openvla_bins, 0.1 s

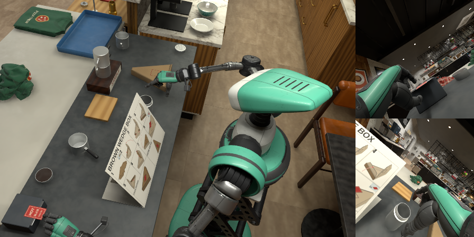R -104 -140 1427, -46 54 70, -88 -35 -31, 70, tips 15 -11 123, 15 104 124, 7 43 74, -10 41 66, -21 39 60. L -493 390 1093, -85 -3 52, 34 73 59, 22, tips 15 -21 125, 15 -72 125, 6 -44 74, -10 -40 66, -22 -39 60. Base. Camera 2096, 10 -63 -77

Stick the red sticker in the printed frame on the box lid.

128 128 128 128 128 128 186 128 128 128 128 128 128 128 128 128 128 128 128 128 128 128 122 126 130 128 128 128 58 128 128 128 128 128 128 128 128 128 128 128 128 128 128 128 128 128 128
